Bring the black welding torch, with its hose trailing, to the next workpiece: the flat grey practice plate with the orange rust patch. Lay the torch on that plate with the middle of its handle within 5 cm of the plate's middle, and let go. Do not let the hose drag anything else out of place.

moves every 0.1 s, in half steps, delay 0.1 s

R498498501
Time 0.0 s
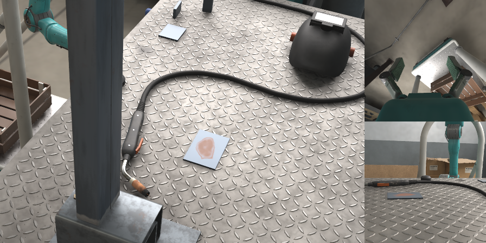C540 R442848690512599491412506453096

R491488492497506500500
R479474482494512500500
R465458472492522497500
R454444460489530496500
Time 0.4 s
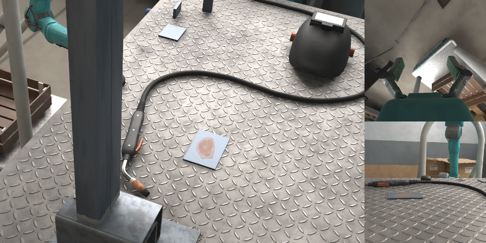C540 R438844687512599488409506458096

R449436454486534496500
R448432453485536495500
R448432453486534496500
R448432450486534496500
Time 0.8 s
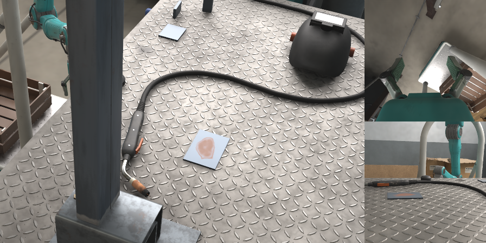C540 R427830677511596475402507483096

R449432449485536495500
R451430447485536492500
R454428445485534492500
R456426440485534492500
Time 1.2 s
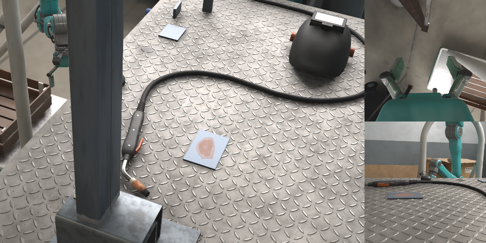C540 R416815666508592463401512508096

R460422434485534489500
R465420430485532489500
R472420426485528489500
R478422421487526488500
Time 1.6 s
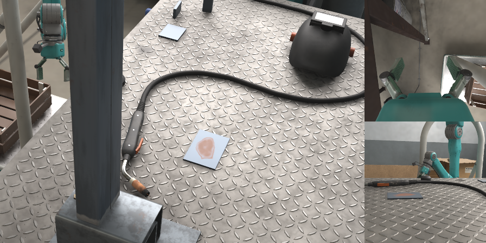C540 R408798651505587451407523530096

R484424418488522489500
R493426419489516491500
R501430414491512489500
R510432411492508491500
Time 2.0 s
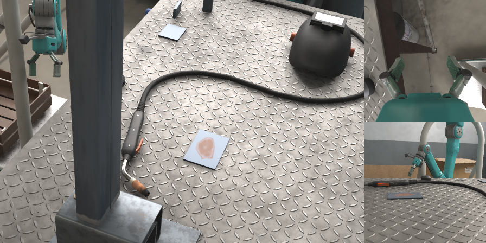C540 R406781633504582443415533541096

R517438410495502494500
R524442409496498495500
R530446410497496497500
R537450412500494497500
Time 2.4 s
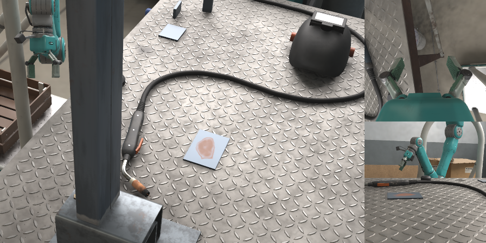C540 R410768612507580441418538542096

R545454412500492497500
R548456412502490499500
R551458415504490502500
R555458417504488502500
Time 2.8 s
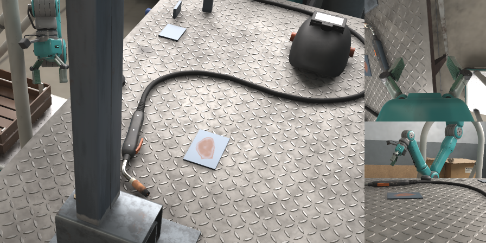C540 R420758591512582443415538537096

R560458420507488502500
R563458423508488503500
R570458431510488505500
R578460440509486508500
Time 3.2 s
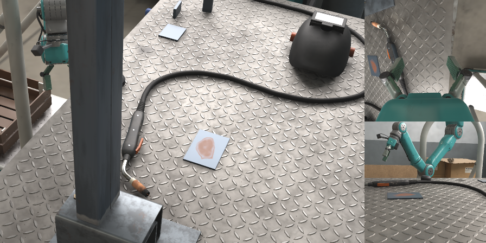C540 R434749573514586450411533532096

R589468453508486509500
R600476468506486513500
R606490487502488517500
R606504505497488518500
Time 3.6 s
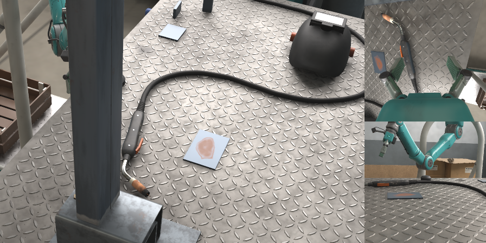C540 R455743563511590458406523525096

R604516521492488518500
R599524531489488518500
R580526531488490516500
R555520526488492511500
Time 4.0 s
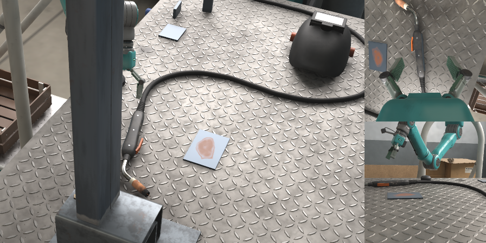C540 R477748567502588453402510516096

R531510518494496505500
R512502508498498501500
hold
hold
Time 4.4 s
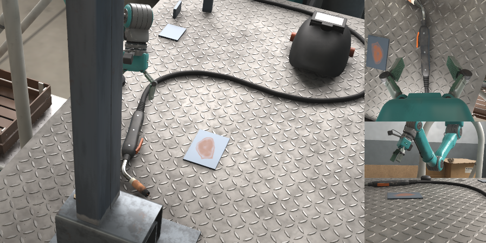C540 R483750570500587450401507513096

R497498503
hold
hold
R495496504
hold
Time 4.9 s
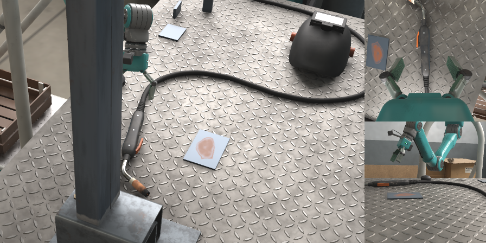C540 R483750570500587450401507513096

R497496503
R498496501
hold
R498498501498500501492
R502512506
R506532510500500500487
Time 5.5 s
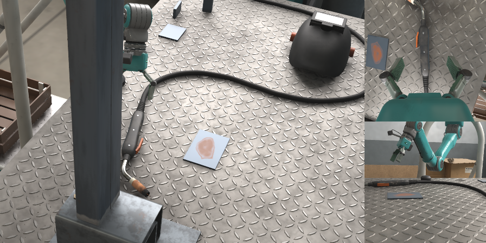C540 R483750570500586450401507513096

R508550512501500504500
R509562513501500507494
R509568511499500508500
R507568505498500507495
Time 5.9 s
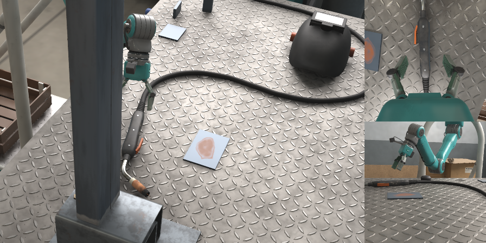C540 R485761572497587450401504513078

R504558499
R500544497501500502495
R499530496
R497520497500500500460
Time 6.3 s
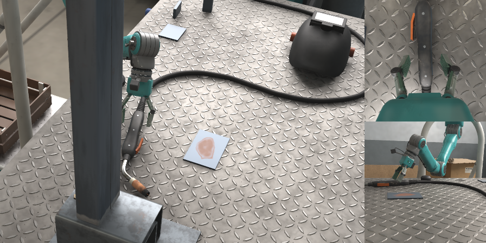C540 R486775572494587450401500513068

R496510498499500498460
R497502500499500498460
R498498501500500500460
R498498501500500500490
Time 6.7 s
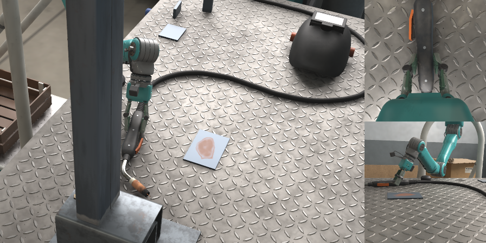C540 R486778571494586450401500513036

R498498501500500500490
R498498501500500500490
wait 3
R504478502
R513456499500498500500
R531430496497490500500
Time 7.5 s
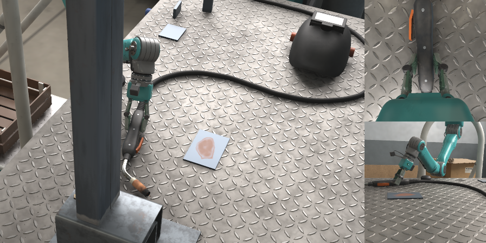C540 R487776571494587451401500512036

R550420496497484500500
R570432495497476500500
R586454491499470498500
R590474490499468498500
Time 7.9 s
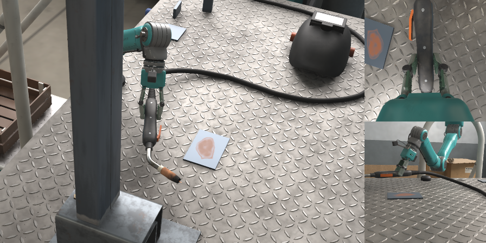C540 R500763569501587450400499497036

R591486492499466498500
R594496492499468498500
R596504491497472497500
R588516492497478497500
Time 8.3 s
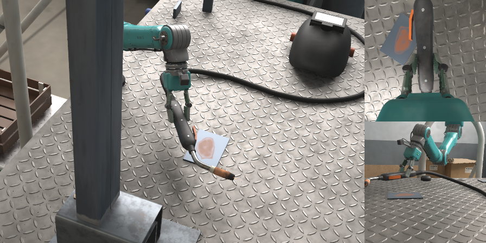C540 R521762566513587452404499472036

R578526495499486498500
R555526497
R534520499
R514508501
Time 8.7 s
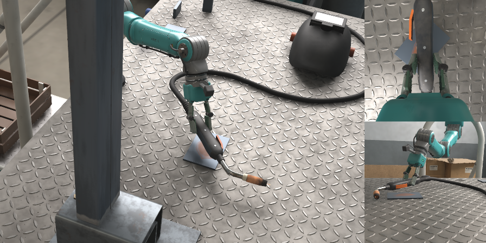C540 R536769564518587454407499463036

R503498503
hold
hold
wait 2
R498492501
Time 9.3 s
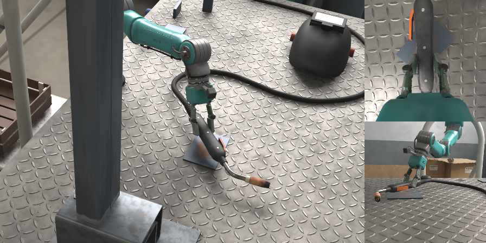C540 R537770564518587454407499463036

R500490500
hold
hold
hold
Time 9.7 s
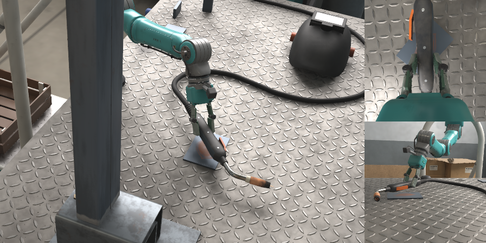C540 R537770564518587454407499463036

R500510503499502496500
R503526503
R501528502
R500514503
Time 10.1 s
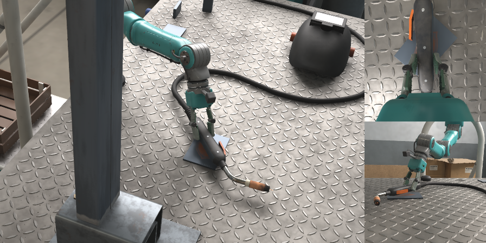C540 R538775564519586454407501463036

R498504504
hold
hold
R500498503500502500529
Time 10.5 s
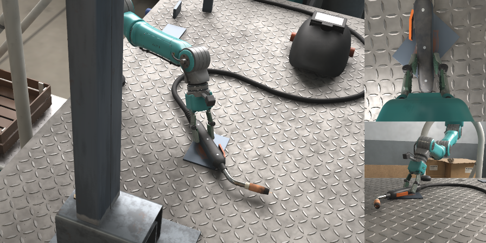C540 R538776564519586453407501463036

hold
hold
hold
hold
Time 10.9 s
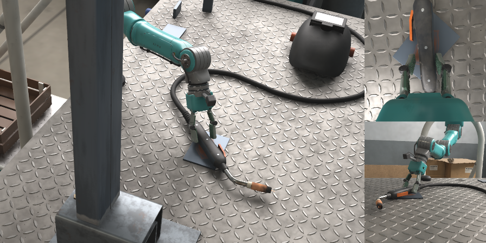C540 R538776564519586453407501463056

hold
R495486507
R492468515
R487446527
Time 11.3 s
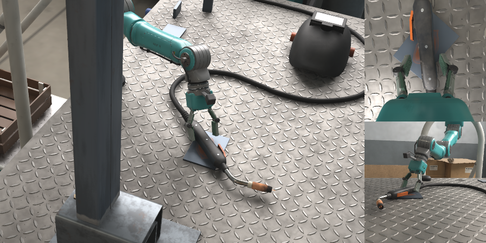C540 R538774565519586453407501464066

R484426536
R484412536
R487408533
R490420528
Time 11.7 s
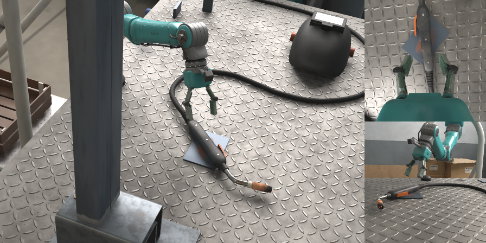C540 R535758571519586453407501464066

R493440519
R494464511
R497484505
hold
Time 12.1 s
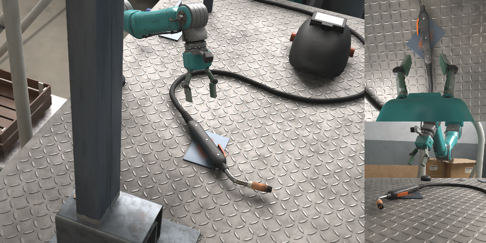C540 R533747575519586453407501464066

hold
hold
R498496501
hold
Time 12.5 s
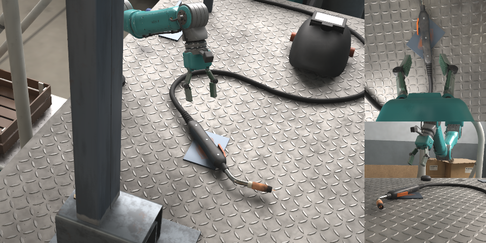C540 R534747575519586453407501464066

hold
hold
hold
hold
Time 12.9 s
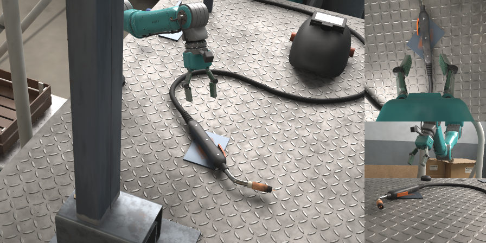C540 R534747575519586453407501464066

done
